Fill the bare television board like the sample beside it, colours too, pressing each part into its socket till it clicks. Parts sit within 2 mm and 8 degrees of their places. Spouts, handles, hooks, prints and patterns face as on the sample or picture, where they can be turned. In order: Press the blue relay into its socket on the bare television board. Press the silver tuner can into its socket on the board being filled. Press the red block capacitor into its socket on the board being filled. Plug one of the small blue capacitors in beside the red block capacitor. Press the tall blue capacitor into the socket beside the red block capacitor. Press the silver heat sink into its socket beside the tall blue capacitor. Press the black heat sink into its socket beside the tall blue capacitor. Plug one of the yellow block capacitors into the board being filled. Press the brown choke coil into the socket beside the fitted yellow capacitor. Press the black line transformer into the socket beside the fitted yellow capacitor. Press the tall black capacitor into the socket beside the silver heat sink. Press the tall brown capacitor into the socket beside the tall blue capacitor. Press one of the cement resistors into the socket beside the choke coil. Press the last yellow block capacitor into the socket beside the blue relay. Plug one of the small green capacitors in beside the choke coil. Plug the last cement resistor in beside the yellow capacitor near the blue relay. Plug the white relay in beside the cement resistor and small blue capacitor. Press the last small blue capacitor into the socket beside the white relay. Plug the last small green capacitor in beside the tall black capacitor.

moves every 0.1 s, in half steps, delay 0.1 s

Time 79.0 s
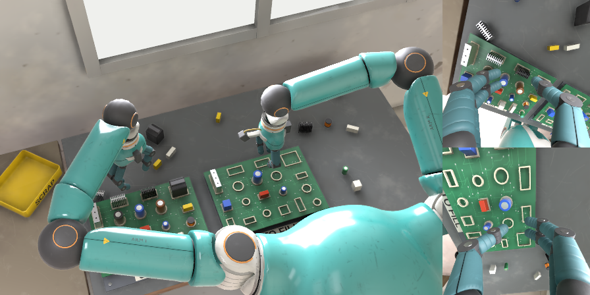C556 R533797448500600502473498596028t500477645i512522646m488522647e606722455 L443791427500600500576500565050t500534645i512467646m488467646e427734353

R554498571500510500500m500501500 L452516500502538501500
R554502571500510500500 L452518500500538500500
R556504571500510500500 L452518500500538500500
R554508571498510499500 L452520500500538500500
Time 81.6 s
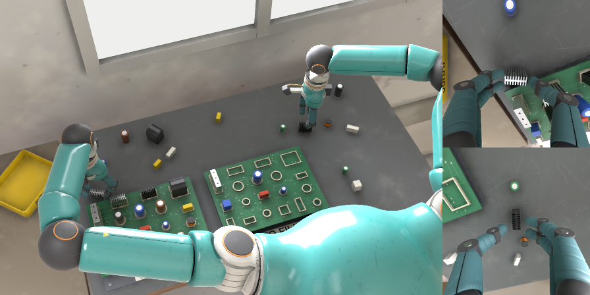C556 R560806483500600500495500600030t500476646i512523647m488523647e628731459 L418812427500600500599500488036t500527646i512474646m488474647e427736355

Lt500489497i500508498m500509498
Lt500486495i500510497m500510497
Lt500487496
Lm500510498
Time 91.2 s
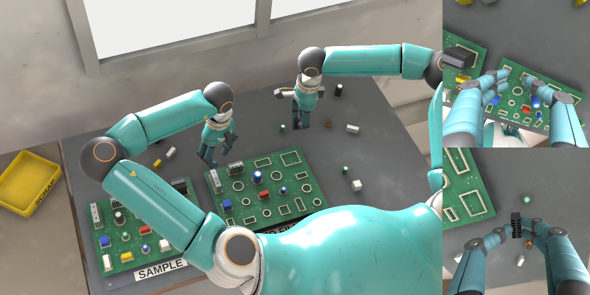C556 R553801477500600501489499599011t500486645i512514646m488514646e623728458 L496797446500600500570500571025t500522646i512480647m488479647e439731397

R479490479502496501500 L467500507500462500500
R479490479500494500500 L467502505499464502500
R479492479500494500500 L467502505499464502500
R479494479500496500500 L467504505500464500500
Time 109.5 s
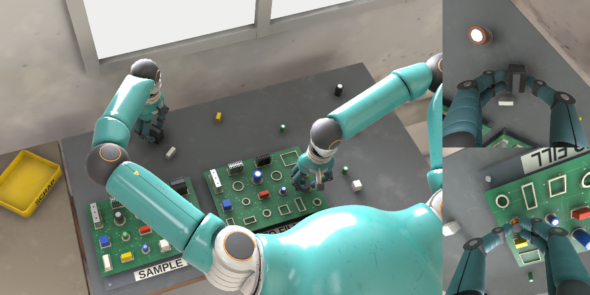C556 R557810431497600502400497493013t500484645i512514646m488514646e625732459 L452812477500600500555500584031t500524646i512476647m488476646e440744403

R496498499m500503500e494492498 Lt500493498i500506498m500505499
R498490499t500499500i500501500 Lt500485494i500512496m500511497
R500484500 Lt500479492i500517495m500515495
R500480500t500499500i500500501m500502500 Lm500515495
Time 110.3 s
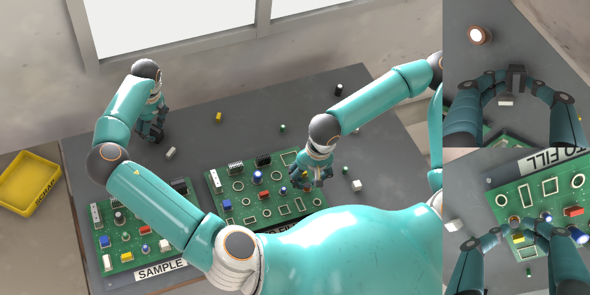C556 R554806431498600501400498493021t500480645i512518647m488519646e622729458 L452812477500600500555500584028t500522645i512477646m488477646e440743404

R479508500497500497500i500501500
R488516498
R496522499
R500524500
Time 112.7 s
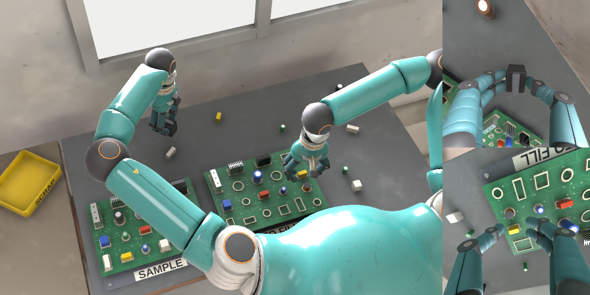C556 R554799438500600500400500493034t500473647i512524647m488524647e625727457 L467798474500600500543500590027t500522645i512477647m488477646e441737403

R541476594 L596476479498476499500e520476516
R543484601 L599480477499476502500
R545488601e547504491 L597482477500476500500
R545492601 L596486479498478499500
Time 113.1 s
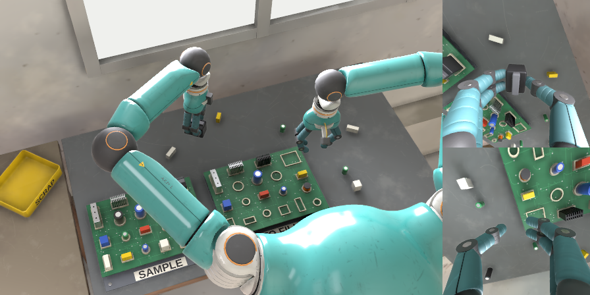C556 R563795458499600499400499493032t500475646i512524647m488524647e638728456 L488794469499600500526500596027t500522645i512477647m488477646e446733407

R545494601 L598488479498478499500
R543500601501500498500 L598492479498476499500
R543500601 L599492477500476500500
R543502601 L599496477500476500500e548486535
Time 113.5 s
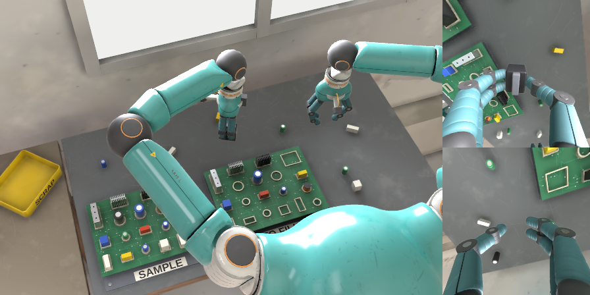C556 R572794481500600499400500493032t500475646i512524647m488524647e643732456 L510792465499600499509501600027t500522645i512477647m488477646e454730415

R543504599 L596498479500476500500e554482535
R543510601 L598502479498476499500e558486536
R543512601 L598504479501476498500e561490535
R541520594 L596512479500478500500e563494534
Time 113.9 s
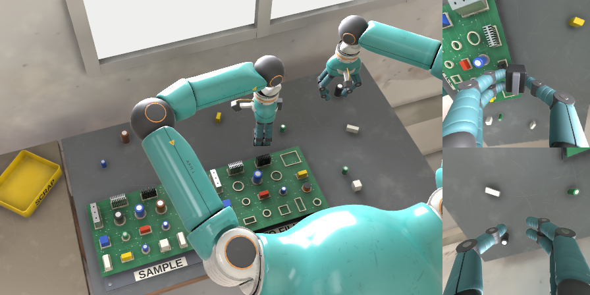C556 R581796503500600499400500493032t500475646i512524647m488524647e641736457 L531793460500600499492501600027t500522645i512477647m488477646e467727423

R539524587 L590520479500478500500e566498532
R528530567 L569528485500476500500
R518534543 L545534490501476498500
R508530521 L520528496499480498500
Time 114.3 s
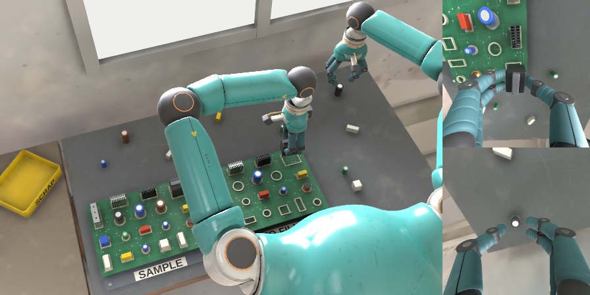C556 R588802517500600499400500493032t500475646i512524647m488524647e635741460 L547799457500600499475501597027t500522645i512477647m488477646e478728429

R502520507 L505518497498484499500
R499512502 L501510498500490500500
L500504500
R498502499
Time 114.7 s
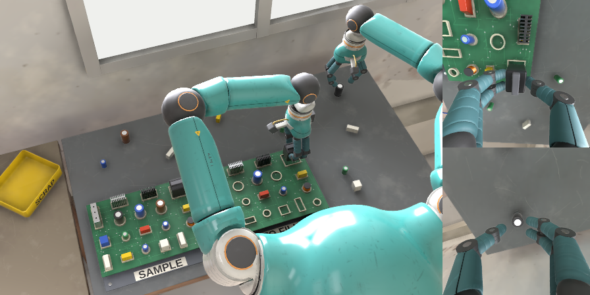C556 R588805518500600500400500493032t500475646i512524647m488524647e635743460 L548802456500600498467501594027t500522645i512477647m488477646e479730429

hold
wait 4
L501498498
hold
L501498498
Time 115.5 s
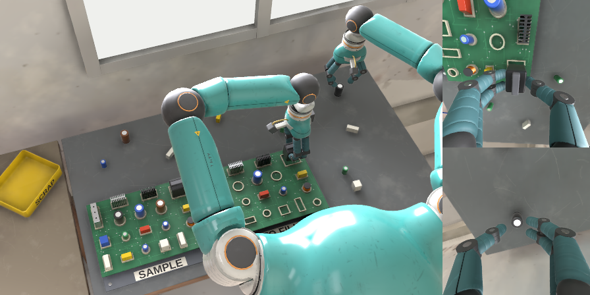C556 R588805518500600500400500493032t500475646i512524647m488524647e635743460 L547802456500600498467502595027t500522645i512477647m488477646e479730429

hold
hold
R500504500 L501502498504498501500
R502510501 L502506499505498504500
R500516500 L502510499505498504500
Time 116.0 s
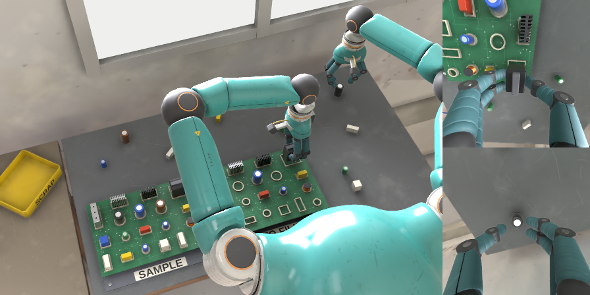C556 R588806518500600500400500493032t500475646i512524647m488524647e635744460 L548803456500600500467500594027t500522645i512477647m488477646e479729430

R500520500t500504500i500496500m500495500 L500512500505500504500
R500522500t500505500i500495500m500494500e498502501 L498514499503500503500
R500520500t500505500i500495500m500494500e498502501 L501514498
R500512500t500505500i500495500m500494500 L501520498t500474489i500523491m500522492
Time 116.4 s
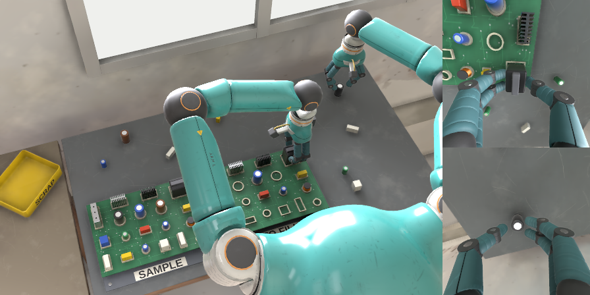C556 R588810518500600500400500493025t500478645i512521647m488520647e635745461 L548806456497600503466496594027t500522645i512477647m488477646e480730430

R500508500t500505500i500495500m500494500 L500526500
Rt500505500i500495500m500494500 L500530500
Rt500500499i500495500m500499500 L500534500t500472487m500520493
Rt500499500i500494500m500499499 L500536500
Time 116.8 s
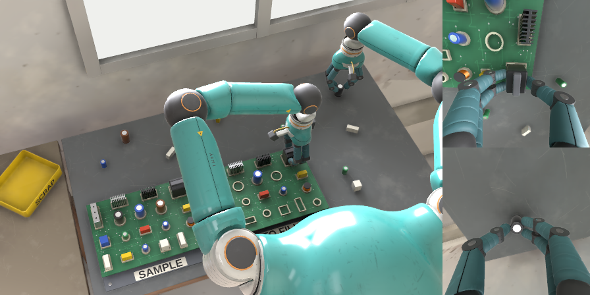C556 R588811518500600500400500493016t500482646i512516647m488516648e635745461 L548807456498600504466496594027t500523645i512479645m488478645e480731430

Rt500508497i500496498m500493497
Rt500519493i500490496m500486495
Rt500523490i500487494m500483494
Ri500486494
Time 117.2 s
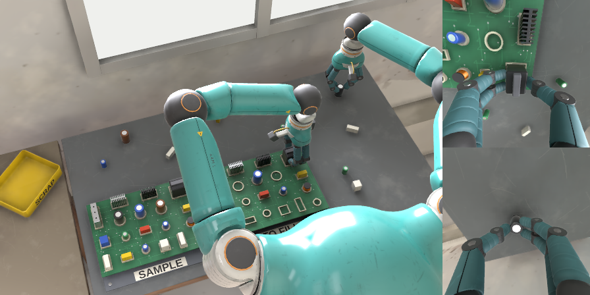C556 R588811518500600500400500493013t500484645i512514647m488514647e635745461 L548808456498600504466496594027t500522644i512478645m488478645e480731430

Rt500520491m500483493
R501502504
R502504507
hold
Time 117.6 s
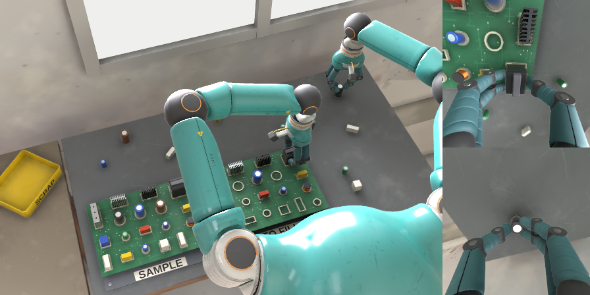C556 R588811518500600500400500493013t500484645i512514647m488514647e635745461 L548808456498600504466496594027t500522644i512478645m488478645e480731431

hold
Rt500522489i500484492m500481491
Rt500520491i500486494m500483493
R499494502 L500524500t500485495i500511497m500510497
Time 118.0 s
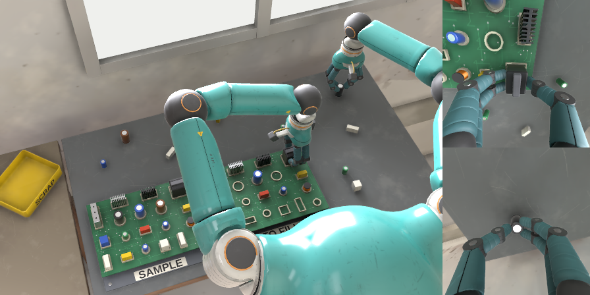C556 R588811519500600500400500493012t500484645i512513646m488514647e634746461 L548808456498600504466496594027t500522644i512478645m488478645e480731431

R498476501t500521490i500485493m500482492 L500506500t500499500i500501500m500501500
R488460492500498500500 L500498500t500501500i500499500m500499500
R476452474500494500500 L500498500t500502500i500498500m500498500
R464452460500490500500 Lt500503500i500497500m500497500
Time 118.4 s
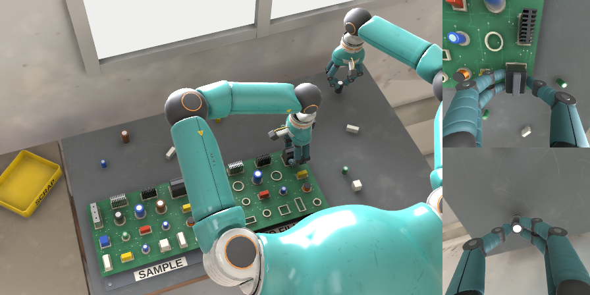C556 R585804516500600500400500491012t500484645i512513646m488514647e635742460 L548807456497600503466496594032t500525645i512476646m488475645e480731431

R458462452500488500500 L500498500t500506500i500495500m500495500
R453472448499486502500 L500490500t500506500i500495501m500495501
R451480448499486502500e495478496 L500474500
R451482448500486500500 L494456500500504500500m500498501
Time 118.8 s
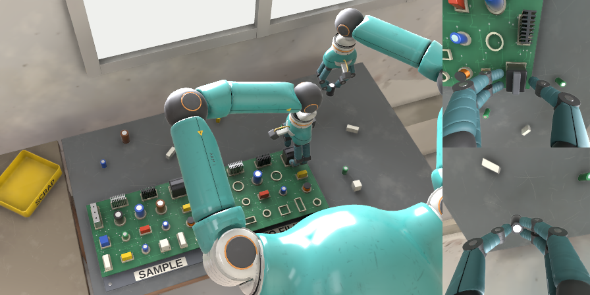C556 R576798505499600500402499481012t500484645i512513646m488514647e635737459 L548805456497600503466496594043t500531645i512471646m488470646e480730430

R448484445498486499500 L479440502500508500500t500501501
R448488445498486501500 L454442507498512499500i500499500
R450488445499488502500 L425456513498516499500
R450490445499488502500 L406472515498518499500t500495500i500505500m500504500
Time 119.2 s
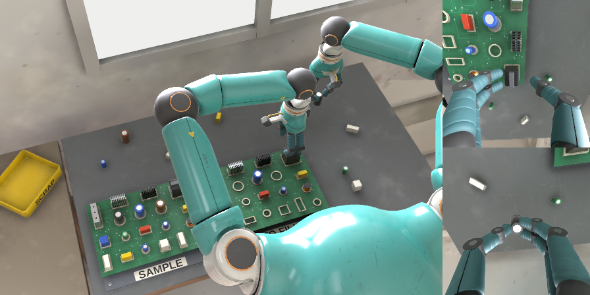C556 R565794493499600500404499471012t500484645i512513646m488514647e632735459 L538793458498600503474497597045t500532646i512470646m488470646e472725425

R448490445499486502500e475486499 L399482516500518500500i500505500e427498457
R450492445498486499500 L399490516500516500500t500494500m500504500e434500455
R452494444498486499500 L401494516498516499500t500498499i500501500m500500501
R450496443499486502500 L401496518498516499500t500493498i500505499m500504499
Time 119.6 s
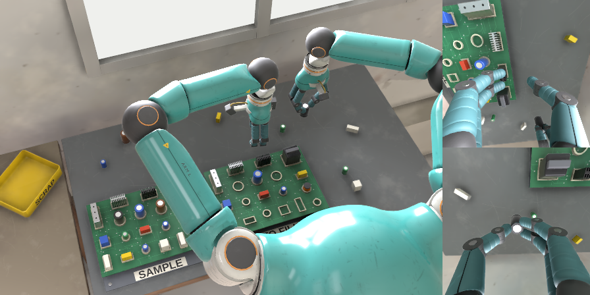C556 R554793481499600499408499461012t500484645i512513646m488514647e626732459 L516790461499600502487498599035t500526645i512474646m488473646e457726415

R448494445499488502500 L399496518500516500500t500499500i500502500m500503500
R450496445500488500500 L399500516499518502500t500496499i500503499m500504499
R450496445500486500500e459490498 L399502518500518500500t500502501i500499501m500500501
R450498445498486501500e459488496 L401502518500516500500
